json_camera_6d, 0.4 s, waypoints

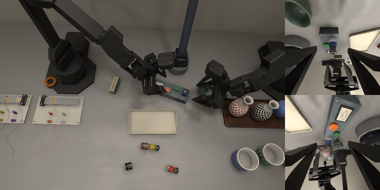R 86 -44 730, 66 32 68, 3 -91 41, 66. L 206 -12 731, -64 14 75, -37 80 -46, 66. Camera 734, 5 -44 -90
{"right": {"position": [0.086, -0.044, 0.730], "rotation": [-0.751, 0.253, 0.610, 0.026, -0.912, 0.410], "gripper": 0.066}, "left": {"position": [0.206, -0.012, 0.731], "rotation": [0.667, 0.580, 0.467, -0.373, 0.803, -0.464], "gripper": 0.066}}

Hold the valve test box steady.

{"right": {"position": [0.108, -0.035, 0.754], "rotation": [-0.728, 0.329, 0.602, -0.045, -0.899, 0.436], "gripper": 0.066}, "left": {"position": [0.199, -0.011, 0.744], "rotation": [0.610, 0.655, 0.447, -0.464, 0.752, -0.468], "gripper": 0.066}}
